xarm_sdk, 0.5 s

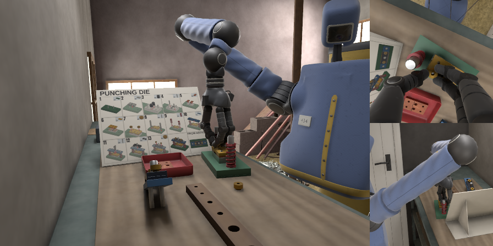R 563 -69 89, 0 1 -100, -16 99 0, 9, tips 0 -16 176, 15 16 177, -15 14 177. Camera 1019 638 281, -43 -89 -15, -90 44 -3
arm.set_servo_cartesian([562.5, -69.5, 89.4, 179.7, 0.2, -171.0])
arm.set_gripper_position(50)
arm.move_thumb(0.0, -16.5, 175.7)
arm.move_index(15.2, 15.8, 177.3)
arm.move_middle(-15.2, 14.3, 176.7)

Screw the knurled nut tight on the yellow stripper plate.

arm.set_servo_cartesian([562.3, -68.0, 94.3, 179.6, 0.1, -162.6])
arm.set_gripper_position(104)
arm.move_thumb(0.0, -21.9, 176.3)
arm.move_index(15.2, 21.3, 177.7)
arm.move_middle(-15.2, 19.9, 177.1)
